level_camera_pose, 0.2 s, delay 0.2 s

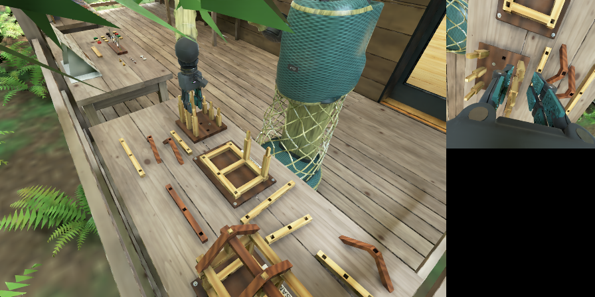R -129 557 851, 0 100 0, -81 0 -59, 38. Base. Camera 743, 0 69 72, 100 0 0
R468639463500600500419500441038 B500500500

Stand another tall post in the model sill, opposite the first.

R468656463500600500419500441038
